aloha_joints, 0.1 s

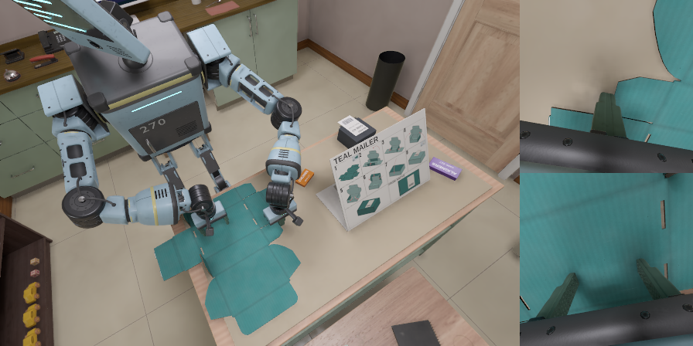R joints 100 14 -107 91 77 -71 83, 446 -24 23, 0 0 -100, -3 -100 0, 85. L joints 87 28 -81 72 69 -82 43, 565 198 20, -1 2 -100, -2 -100 -2, 0. Torso joints 442. Base. Camera 948 -18 917, -56 24 -79, 50 86 -10
[1.517, 0.489, -1.406, 1.253, 1.211, -1.423, 0.746, 0.00, 1.748, 0.242, -1.869, 1.585, 1.342, -1.231, 1.450, 0.77, 0.442, 0.000, 0.000, 0.000]

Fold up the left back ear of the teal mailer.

[1.517, 0.534, -1.401, 1.359, 1.157, -1.386, 0.811, 0.00, 1.728, 0.240, -1.877, 1.567, 1.330, -1.206, 1.441, 0.77, 0.441, 0.000, 0.000, 0.000]
